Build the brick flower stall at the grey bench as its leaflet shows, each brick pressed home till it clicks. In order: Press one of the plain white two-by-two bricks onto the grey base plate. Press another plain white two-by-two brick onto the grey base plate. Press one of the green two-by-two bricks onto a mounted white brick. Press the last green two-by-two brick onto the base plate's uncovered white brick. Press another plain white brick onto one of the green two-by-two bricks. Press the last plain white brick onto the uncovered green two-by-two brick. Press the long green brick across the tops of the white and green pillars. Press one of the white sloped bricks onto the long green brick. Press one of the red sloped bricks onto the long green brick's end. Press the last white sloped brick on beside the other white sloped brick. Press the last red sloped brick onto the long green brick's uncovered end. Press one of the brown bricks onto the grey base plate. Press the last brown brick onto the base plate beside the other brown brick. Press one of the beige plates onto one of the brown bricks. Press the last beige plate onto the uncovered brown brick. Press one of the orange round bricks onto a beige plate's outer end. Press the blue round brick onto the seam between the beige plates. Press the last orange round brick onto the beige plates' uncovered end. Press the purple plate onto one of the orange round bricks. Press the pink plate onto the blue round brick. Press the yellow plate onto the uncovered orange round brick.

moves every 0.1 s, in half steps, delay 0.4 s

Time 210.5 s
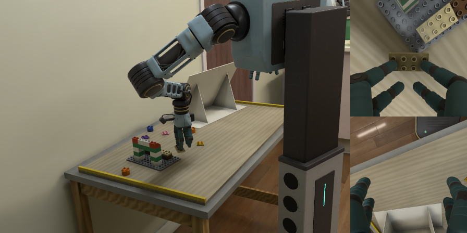C519 R592609682500600500421500439112t519434631i519566631m481566631r481434631e666541670 L495659616501600499474501597034t519525631i519475631m481486629r481515629e472575549

L424506549501456502500
L438514540501456502500r500501500
L462522524501460502500t500495498i500508498m500501499r500499499
L479522512501466502500i500509498r500498499
L492516503501478502500t500494498i500510497m500502499r500497499
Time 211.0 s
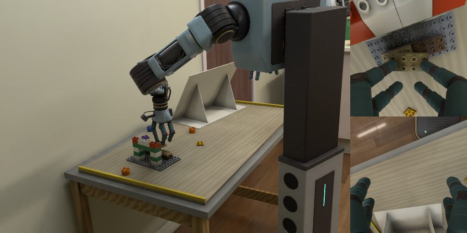C519 R592609682500600500421500439112t519434631i519566631m481566631r481434631e666541670 L475658629501600500444501583035t519525631i519474631m481483629r481518629e473575558

Lt500492499i500513497m500505499r500495499
Lt500490498i500516496m500507498r500493498
L501500497
Lt500491498i500514496m500502499r500498499
L501500497t500493498i500512497m500497501r500502501
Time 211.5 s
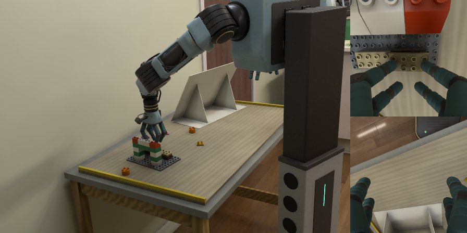C519 R592609683500600500421500439112t519434631i519566631m481566631r481434631e666541670 L466662635501600499424501564035t519526630i519475631m481483629r481517629e476576565

L501502497t500495499i500509498m500494502r500506502
L504508499i500507498m500493502r500507502
L504512499t500496499
L504512499
L504512499t500494499i500510498m500501500r500499500
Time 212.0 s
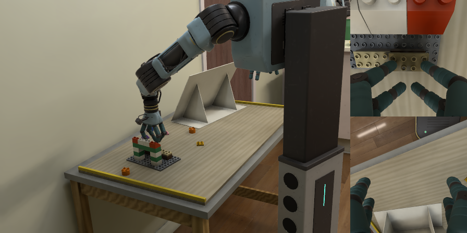C519 R592609683500600500421500439112t519434631i519566631m481566631r481434631e666541670 L466662635500600500423500563034t519525631i519475631m481488628r481512628e476577565

L504510499500498500500t500492498i500512497m500504499r500496499
L503508497i500513497m500505499r500495499
L500506494
L500504494i500512497m500501500r500499500
L501502497t500493498i500510497m500499500r500501500
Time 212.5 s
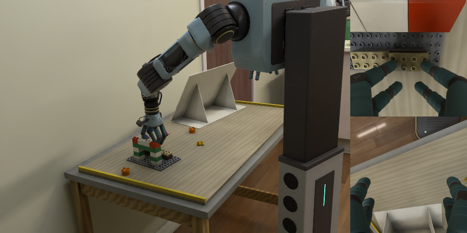C519 R592609683500600500421500439112t519434631i519566631m481566631r481434631e666541670 L467665635500600500423501563035t519525631i519475631m481483629r481517629e478577566

L502504499t500494499i500509498m500497501r500503501
L501512497i500508498m500497501
L502518495i500509498
L502524495m500499500r500501500
L502526495
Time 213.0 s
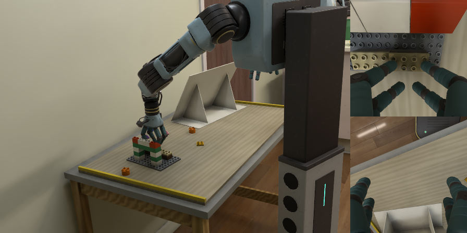C519 R592609683500600500421500439112t519434631i519566631m481566631r481434631e666541670 L467665635500600500422500563035t518526631i519475631m481486628r481514629e478578567

L502528495t500492499i500511498m500502499r500498499
L502526493t500491498i500512497m500504498r500496498
Lt500490498i500514497m500505498r500495498
hold
Lt500489498i500516496m500504499r500496499
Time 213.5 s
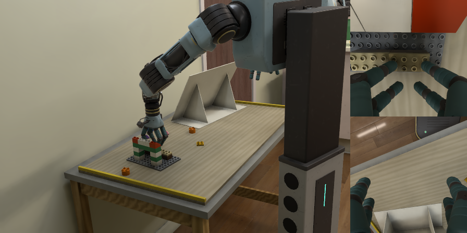C519 R592609682500600500421500439112t519434631i519566631m481566631r481434631e666541670 L467666635499600499422500563035t518526631i519475630m481484629r481516629e479578568

Lt500488497
hold
Lt500489498
L501524496i500515497m500499500r500501500
L501526496
hold
L501524496t500490498i500514497
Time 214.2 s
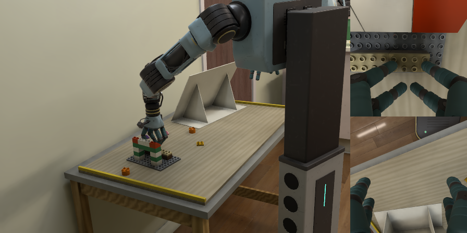C519 R592609682500600500421500439112t519434631i519566631m481566631r481434631e666541670 L467667635499600499422500563035t518527630i519475630m481490627r481510627e479578568

L501516496t500493499i500509499m500494502r500506502
L499508498t500500501i500500501m500485504r500515504
L499502498t500505501i500493501m500480504r500520504
L499498498t500506501i500492501r500516502
L501490496t500508501i500492501m500490501
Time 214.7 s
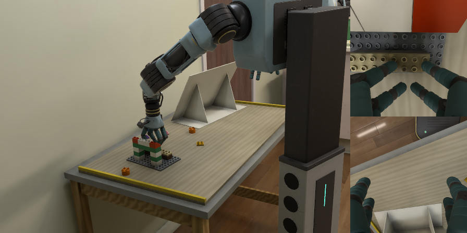C519 R592609682500600500421500439112t519434631i519566631m481566631r481434631e666541670 L467667635499600499422500563035t518526630i519475630m481489627r481511627e479578568

L502476495t500506501i500492501
L502452495502498499500t500502500i500495501r500502500
L501430496502494499500t500494500i500505500m500506500r500494500
L494410489502490499500t500488500i500512500m500512500r500488500
L489398481500488500500t500488500i500512500m500512500r500488500
